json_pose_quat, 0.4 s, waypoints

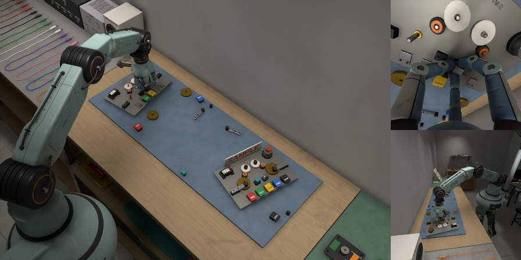R 249 -634 895, 0 -3 -100, 12 -99 3, 12, tips 0 -12 145, 14 5 145, -14 6 145. Base. Camera -726 116 2085, 43 -47 -77, -72 -69 2
{"arm": {"position": [0.249, -0.634, 0.895], "rotation": [0.017, 0.998, 0.061, -0.001], "gripper": 0.012, "thumb": [0.000, -0.012, 0.145], "index": [0.014, 0.005, 0.145], "middle": [-0.014, 0.006, 0.145]}, "base": [0.000, 0.000, 0.000]}

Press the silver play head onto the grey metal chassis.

{"arm": {"position": [0.247, -0.634, 0.909], "rotation": [0.017, 0.998, 0.057, -0.001], "thumb": [0.000, -0.012, 0.144], "index": [0.015, 0.006, 0.145]}}
